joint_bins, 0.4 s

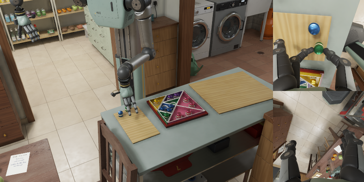R joints -28 135 26 108 -66 33 46, 490 -378 1253, 0 0 -100, 0 100 0, 126, tips 0 -75 145, 23 74 147, 0 74 147, -23 74 147. L joints -6 7 -2 106 27 -99 29, 425 304 873, 2 4 -100, -59 -81 -5, 25, tips 0 22 145, 23 -94 137, 0 -20 147, -23 -94 137. Torso joints 906. Base. Camera 1507 1041 1817, -72 -44 -54, -49 87 -6

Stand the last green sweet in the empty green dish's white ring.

128 128 128 128 128 128 128 255 128 128 128 128 128 128 128 128 128 128 128 128 113 144 142 158 157 103 145 20 128 128 128 128 131 130 128 128 128 128 130 129 129 128 128 128
